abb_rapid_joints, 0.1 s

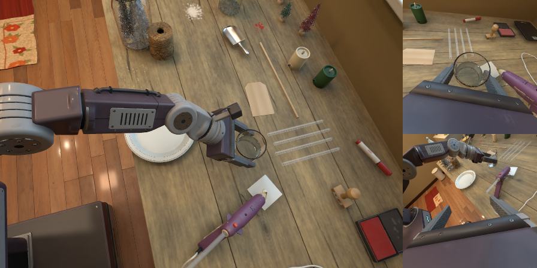R joints 29 22 97 51 83 78, 445 -167 1020, 21 77 -61, 86 -44 -26, 110. L joints -2 64 51 34 22 136, 758 108 859, 70 -24 -68, -32 -95 0, 78. Torso joints 551. Camera 527 -43 1477, 18 33 -93, 96 -28 9
T_ROB_R: MoveAbsJ [28.8,21.8,97.0,51.2,82.6,78.0], vmax, fine, tool0;
T_ROB_R: g_MoveTo 110.0;
T_ROB_L: MoveAbsJ [-1.9,64.1,50.7,34.5,22.4,135.8], vmax, fine, tool0;
T_ROB_L: g_MoveTo 77.5;
Set_torso [551.4];

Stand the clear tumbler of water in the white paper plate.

T_ROB_R: MoveAbsJ [28.9,21.7,97.1,51.2,82.6,78.0], vmax, fine, tool0;
T_ROB_L: MoveAbsJ [0.2,57.5,63.6,48.1,19.3,119.8], vmax, fine, tool0;
T_ROB_L: g_MoveTo 67.5;
